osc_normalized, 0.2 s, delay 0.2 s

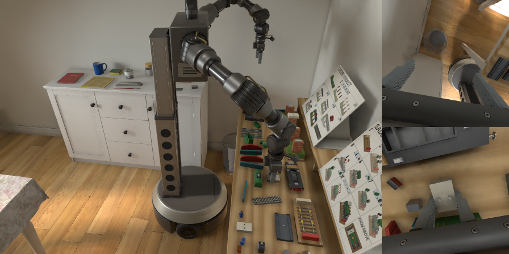R 431 -488 815, 0 0 -100, -7 -100 0, 35. L 482 440 1060, 0 0 -100, 0 -100 0, 110. Base. Camera 137 -1453 1716, -6 84 -54, 100 6 -3

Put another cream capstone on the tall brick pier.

[0.009, 0.021, 0.145, 0.000, 0.000, 0.000, 0.54, 0.000, 0.000, 0.000, 0.000, 0.000, 0.000, -1.00, 0.000, 0.000, 0.000]
